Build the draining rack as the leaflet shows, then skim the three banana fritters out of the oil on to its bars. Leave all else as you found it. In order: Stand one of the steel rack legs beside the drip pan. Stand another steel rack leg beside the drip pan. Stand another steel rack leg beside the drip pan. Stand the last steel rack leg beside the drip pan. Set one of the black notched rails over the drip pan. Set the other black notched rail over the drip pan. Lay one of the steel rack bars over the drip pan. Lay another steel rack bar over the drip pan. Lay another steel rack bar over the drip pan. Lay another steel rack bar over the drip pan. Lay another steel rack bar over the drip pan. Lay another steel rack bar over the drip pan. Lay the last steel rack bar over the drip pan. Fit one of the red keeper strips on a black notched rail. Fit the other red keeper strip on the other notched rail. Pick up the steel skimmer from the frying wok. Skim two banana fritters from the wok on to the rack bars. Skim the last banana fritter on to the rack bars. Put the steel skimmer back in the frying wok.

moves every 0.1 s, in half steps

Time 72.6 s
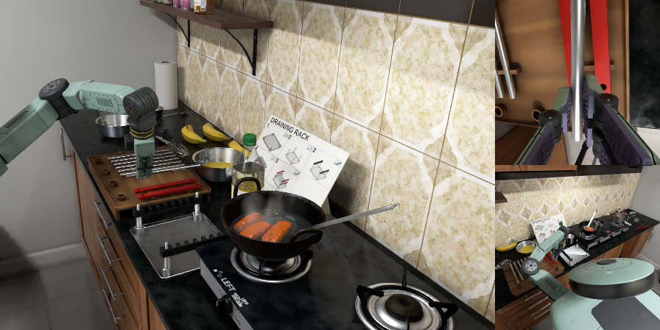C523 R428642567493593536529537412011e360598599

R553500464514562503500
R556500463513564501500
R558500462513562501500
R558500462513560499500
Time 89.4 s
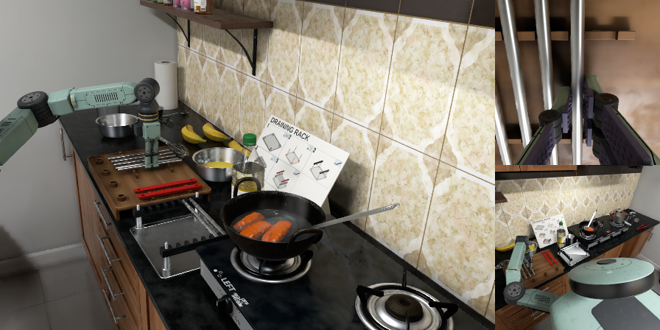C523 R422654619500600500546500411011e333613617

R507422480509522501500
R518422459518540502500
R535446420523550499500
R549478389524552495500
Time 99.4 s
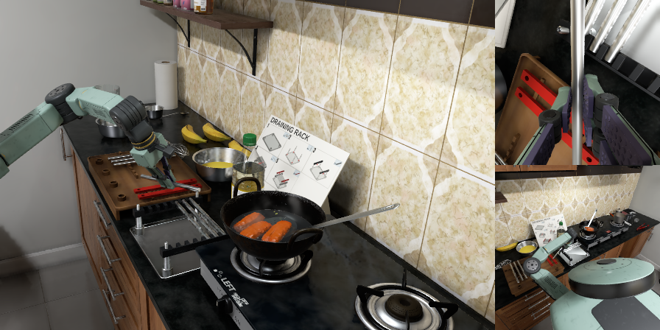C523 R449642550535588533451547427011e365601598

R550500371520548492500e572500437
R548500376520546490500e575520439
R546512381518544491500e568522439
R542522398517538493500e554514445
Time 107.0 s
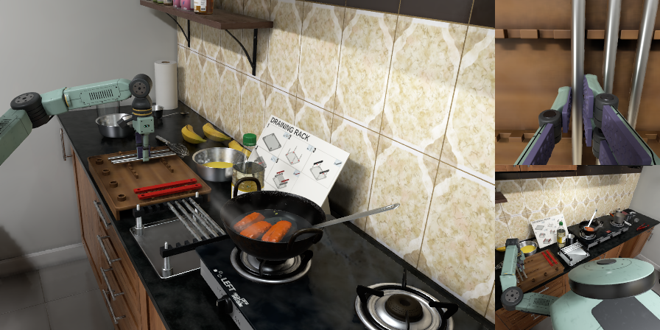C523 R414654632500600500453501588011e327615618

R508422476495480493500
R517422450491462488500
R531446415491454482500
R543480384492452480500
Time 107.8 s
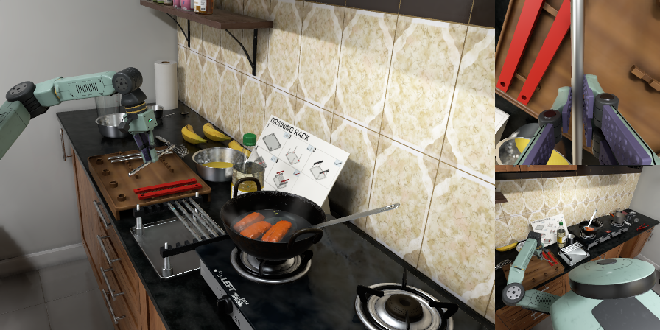C523 R429642591527596500414524545011e327605615

R549502363493452477500e550510496
R549500367493452477500e561500487
R547500363493452477500e582504479
R548500365495452476500e595498467
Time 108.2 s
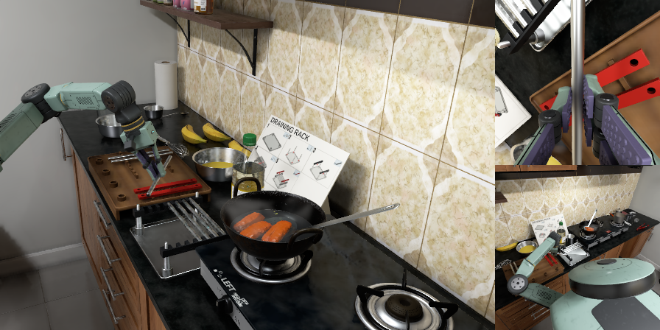C523 R439642564540591508409539513011e340606612

R548502365495452476500e608502458
R548502365493452477500e622504439
R546500366493452477500e625500423
R546502366495452476500e618484402
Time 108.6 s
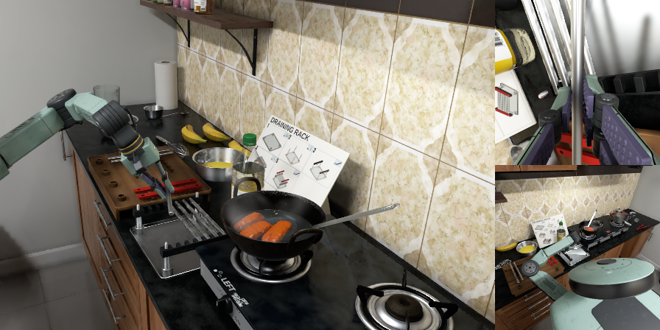C523 R449642536550584520417553481011e365606600

R545508373496454478500e605474390
R539518390495460481500
R524532430497474486500
R511540468499488492500
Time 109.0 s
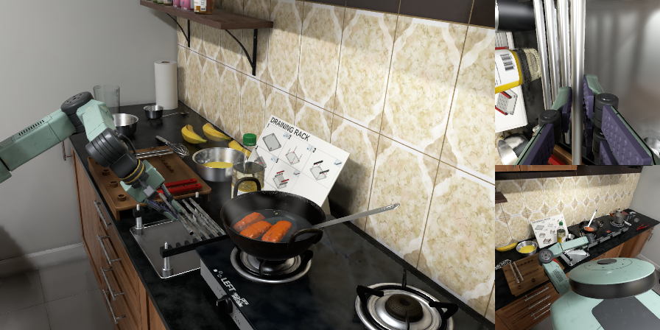C523 R455647517553579531431562462011e383602580

R503530492
hold
hold
hold
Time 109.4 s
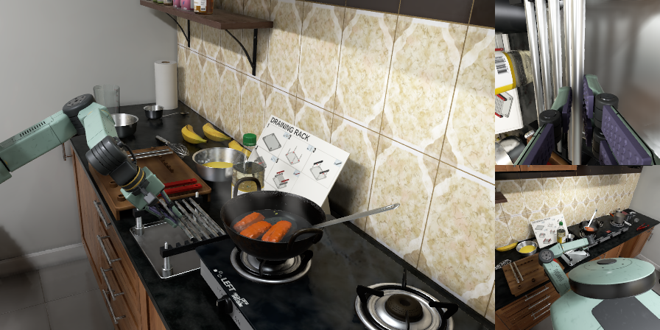C523 R456650516554578531432562462011e384604579

hold
hold
R499500503498498501500
R499502503
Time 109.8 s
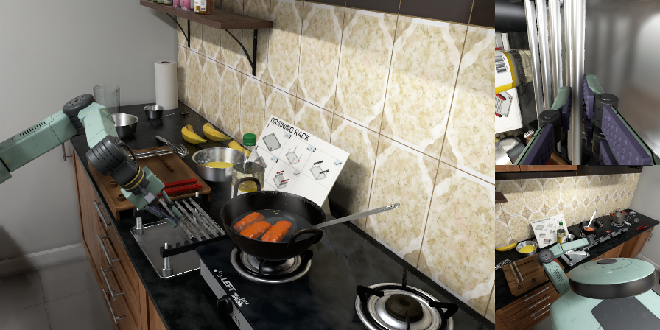C523 R455650517553579531432561461011e384604579

R499506503
R501508502
R501508502
R500506500
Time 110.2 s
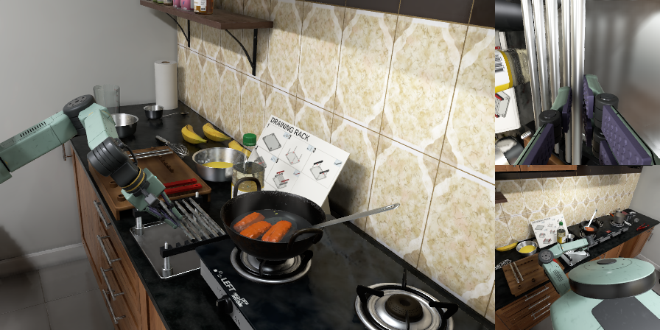C523 R456651517553579530432561460011e384604580

R500508500
R500508500
R500510500
R500510500
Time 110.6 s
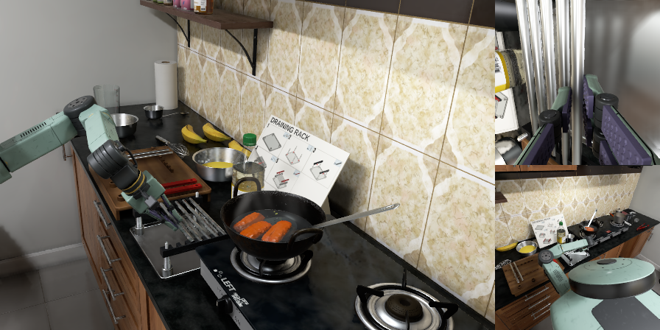C523 R456653517553579531432561460011e384605580

R500508500
R500504500
hold
hold
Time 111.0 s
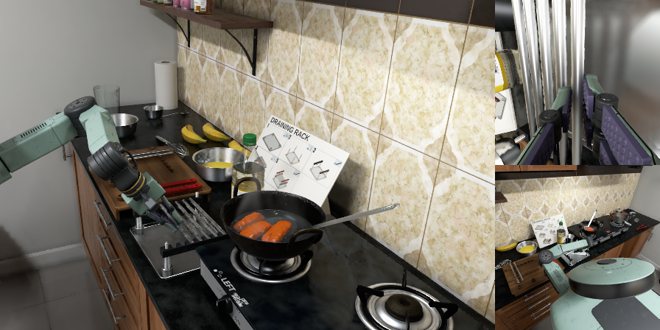C523 R456654517553579530432561460011e384606580

hold
R500500500500500500510
R500500500500500500508
hold
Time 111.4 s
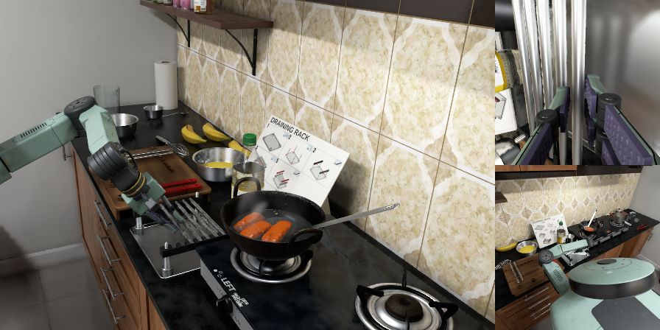C523 R456654517553579531432561461018e384606580

hold
R495486498498502501500
R486460492499506503500
R475440508498518507505
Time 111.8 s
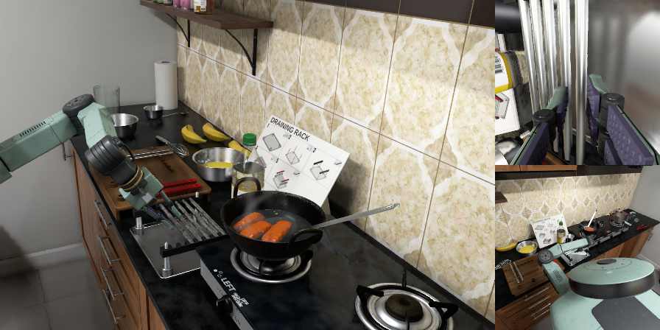C523 R454648516553580528430560462019e383604580

R465438544500534515500
R456454586501544519500e421514595
R448478613504546520500e407534607
R440496622506546521500e401548603
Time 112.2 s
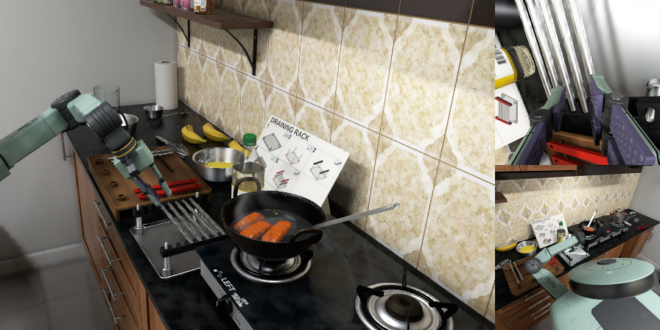C523 R444641534549586514415551487024e369606597

R437502630507546523500
R437502630506546521500
R438502627506546521500
R438502627506546521500
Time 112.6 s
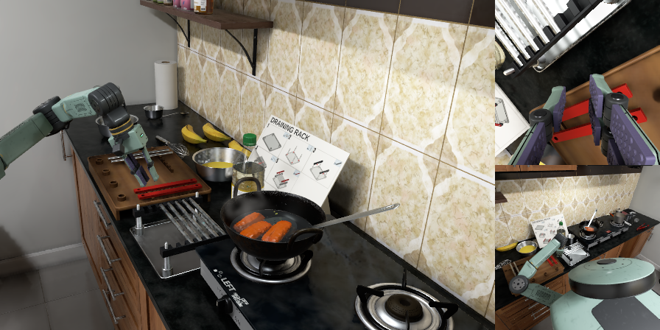C523 R431641559539592503409538518024e347616613

R438502627506544521500
R437504630507544523500e411512526
R435502631507546523500e406476513
R436502628506546521500e414468506
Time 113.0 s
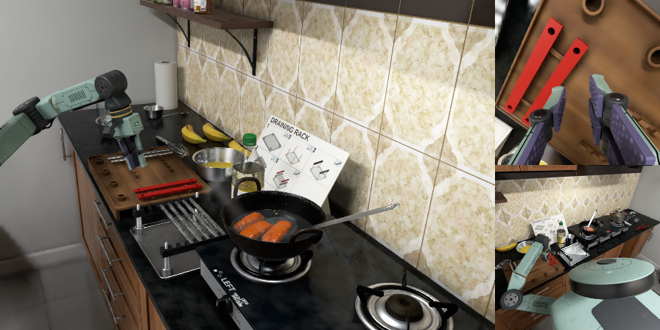C523 R418641586525597497415523548024e329619619

R438500627506544521500e426466499
R437502630506544521500e439458492
R437500630508546520500e456468491
R439504623508544520500e467472492
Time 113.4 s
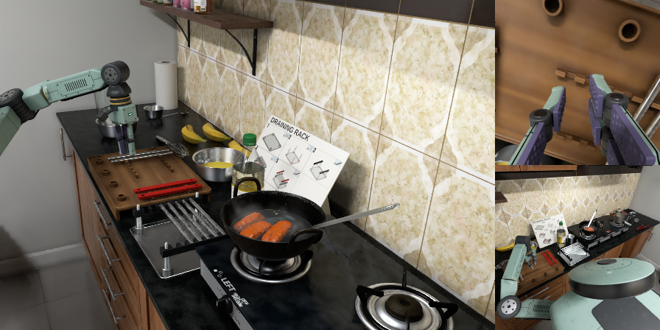C523 R405641612510599495433510573024e316612618

R442514620509544518500e474478493
R451518601510536513500e477490496
R463520575510528509500
R482514541509516505500
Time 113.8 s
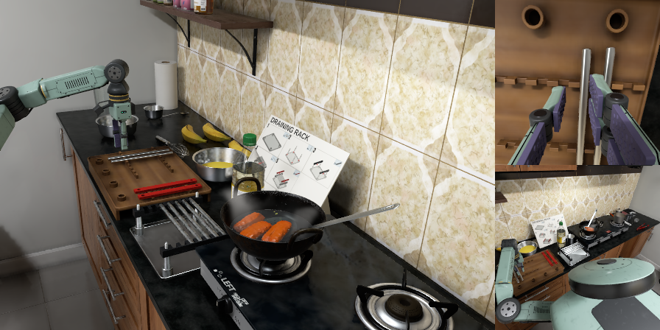C523 R396645630501600499451501587024e311610618

R494508517
R500502504503502501500
R500500500
hold
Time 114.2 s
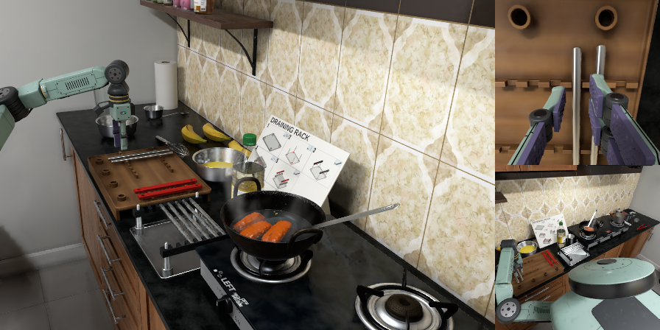C523 R396645631500600500453500588024e311611618

R510506505500500500494
R532516515
R555530526
R571542534
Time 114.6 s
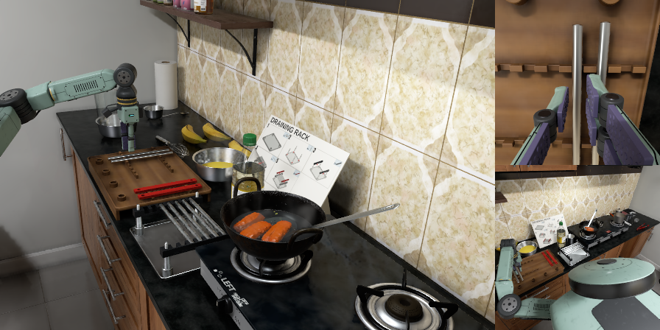C523 R403649635500600500453500588018e316612618

R564548533
R540548521
R516536509
R505518502
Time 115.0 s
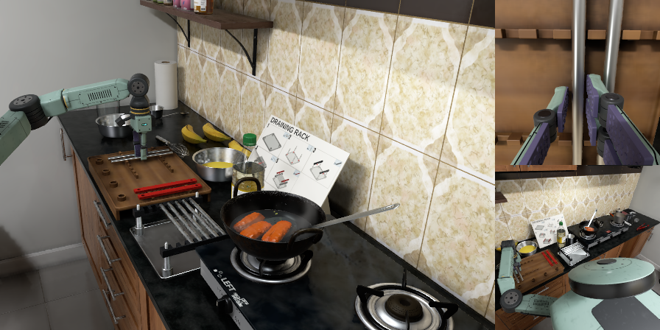C523 R411657639500600500453500588018e325617619

hold
hold
R500500500500502500488
hold
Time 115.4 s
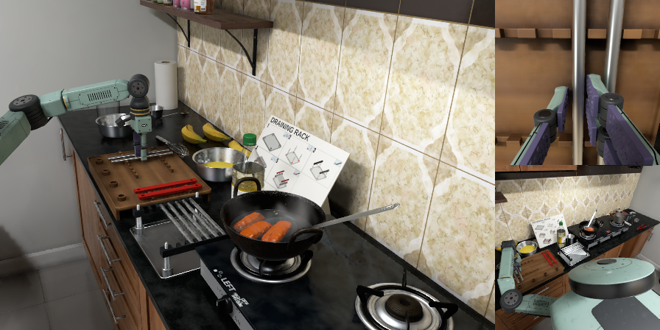C523 R411658639500600500453500588016e325617619

hold
hold
hold
hold
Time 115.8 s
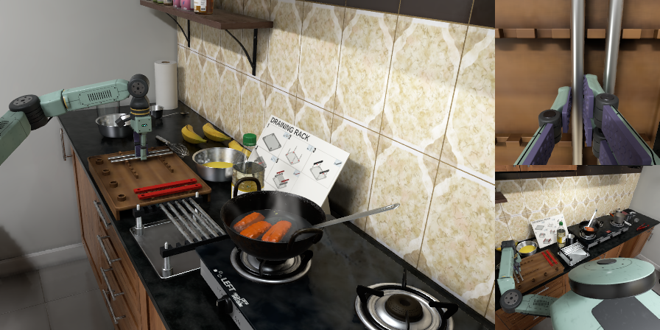C523 R411658639500600500453500588011e325617619

hold
hold
R499474498
R500446496499496498500
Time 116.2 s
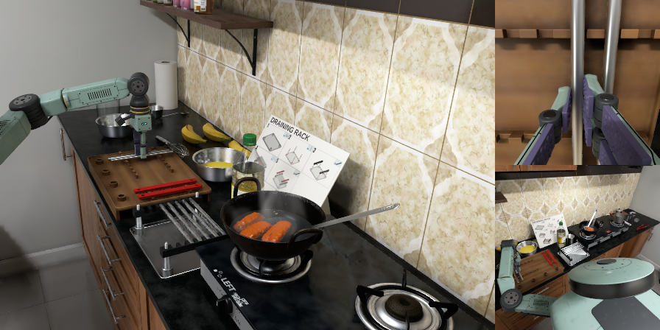C523 R411655639500600500453500588011e325616619

R506422478495482493500
R515418456491466488500
R526446419492458486500
R535480387493456483500
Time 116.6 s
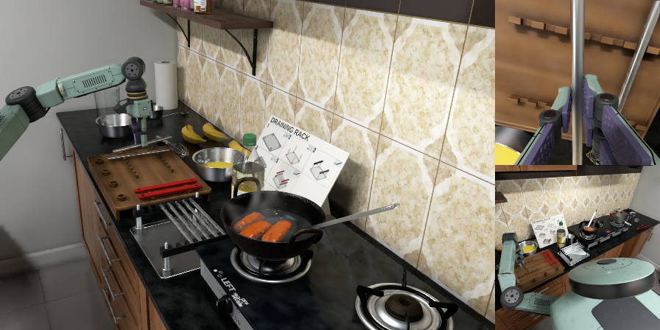C523 R415642627509600497434508575011e325610617

R543498369495456481500
R541500370494458479500
R543500367492458480500
R541502368492456480500
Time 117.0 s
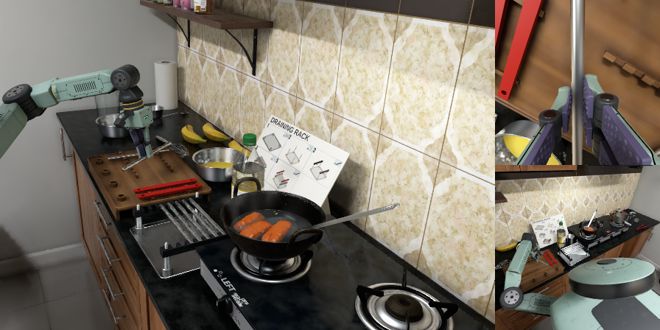C523 R424642600523597499416521551011e323608617

R543502367494456479500e526492494
R541502370494458479500e538492492
R543502367494458479500e561504491
R543500367494456479500e578502485
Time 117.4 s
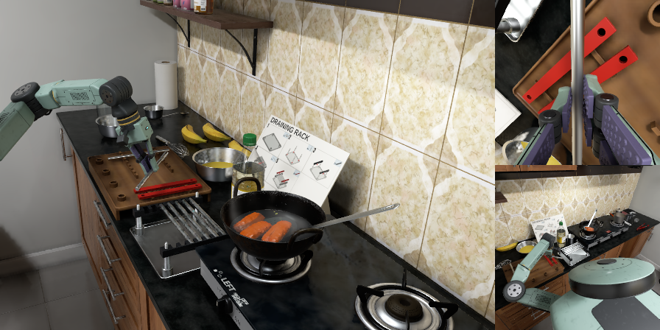C523 R432642573537593505409535523011e331606615

R544500365494456479500e596504475
R543500369494456479500e606504465
R542500372494456479500e615498449
R541500368494456479500e622496433
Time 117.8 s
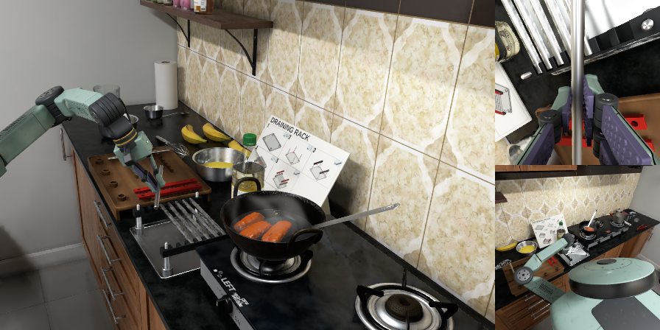C523 R440642549546588513412547496011e353606607

R540500371496456478500e622494418
R540502371496456478500e616482401
R539510380495460481500
R532518395495464483500
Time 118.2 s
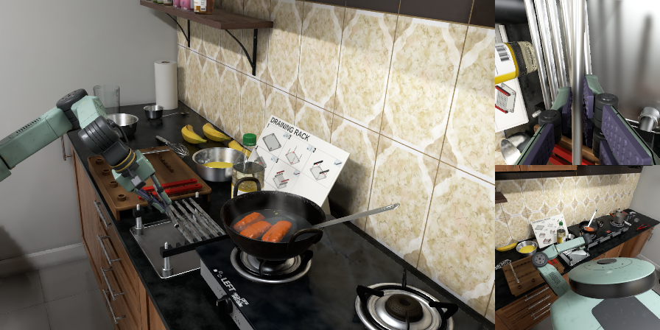C523 R449643520552581527426559467011e377602588

R521532434497478488500
R508540471498490494500
R502530495
R500512500
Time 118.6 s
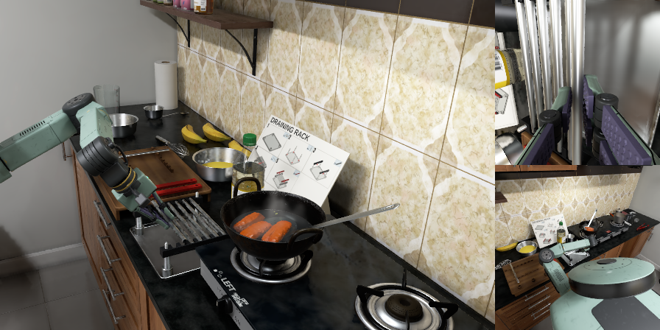C523 R451650514553579531432561461011e384603579

hold
hold
hold
R501502502
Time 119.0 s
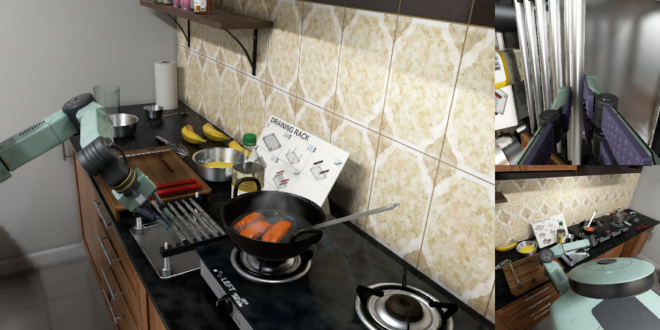C523 R451650514553579530431561461011e384603579

R501504502502500499500
R499506503
R498508501
R500508500
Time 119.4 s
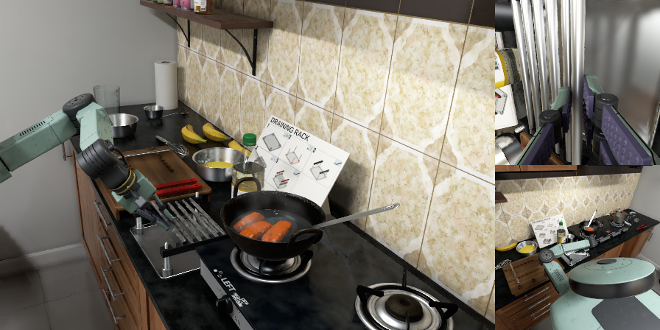C523 R451651514553579531432562461011e384603579

R500508500
R499508498
R500508500
R500508500
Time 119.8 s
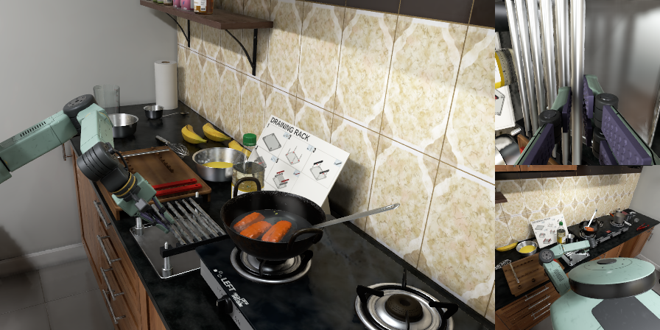C523 R451653514553579531432562461011e384604579

R500508500
R500506500
hold
hold
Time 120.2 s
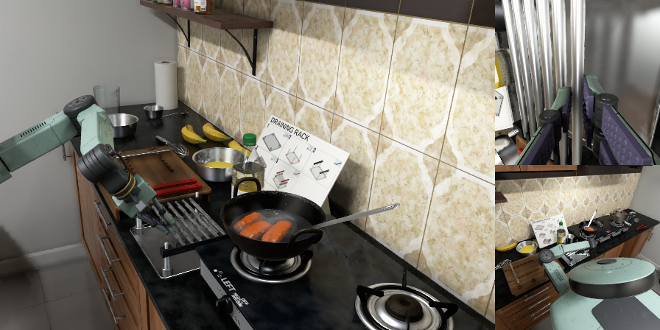C523 R451654514553579531432562461011e385604579

R500502500500500500510
R500502500500500500508
R500500500
hold
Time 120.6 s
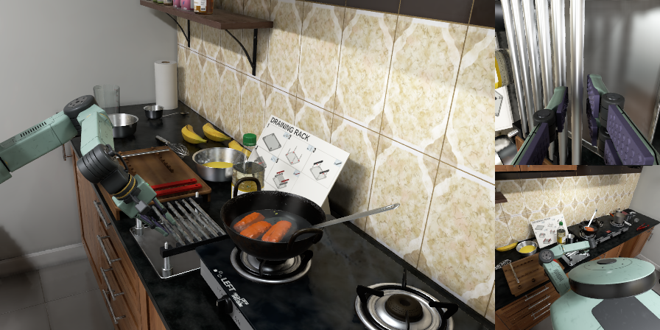C523 R451654514553579531432562461019e385605579

R499494498
R491474495499496503500
R482450498497490503505
R477436530491476506500
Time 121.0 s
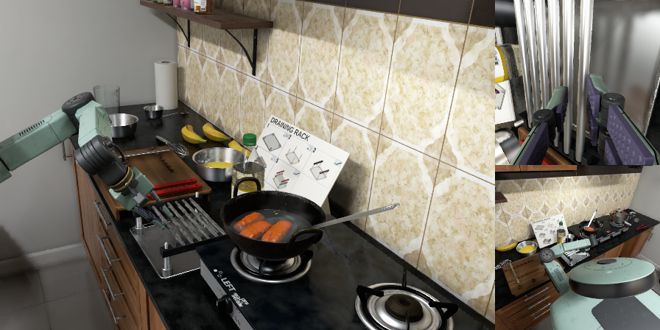C523 R448647514551580532433560457022e384602578

R479442573487464510500
R480464613484458508500e453504561
R477486634483460507500
R473500639483460507500
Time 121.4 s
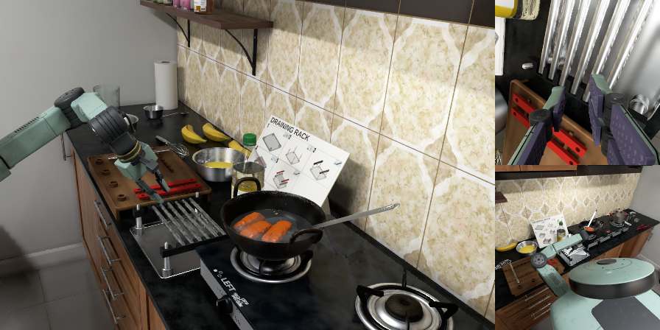C523 R444641537537586534445550433024e375602589

R473502639483460507500
R473502639483460507500
R473502639483460505500
R474500641483460505500e433528554
